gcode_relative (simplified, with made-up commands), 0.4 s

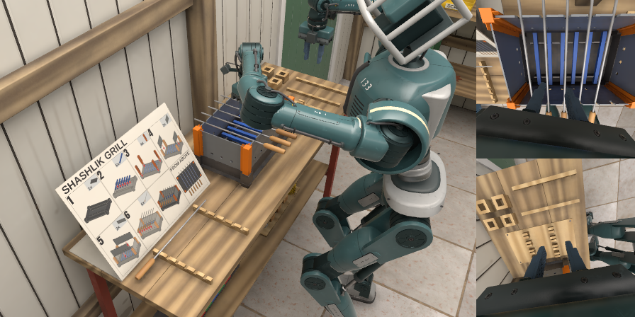R 308 -360 218, 0 0 -100, -97 24 0, 38. L 448 -2 193, 0 0 -100, -47 -88 0, 38. Base. Camera 161 1125 1041, 20 -72 -67, -96 -28 0

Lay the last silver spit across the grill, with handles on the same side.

T2 G91 G1 X31.1 Y109.3 Z0.3 A0.2 B0.1 C-23.0 S38.0
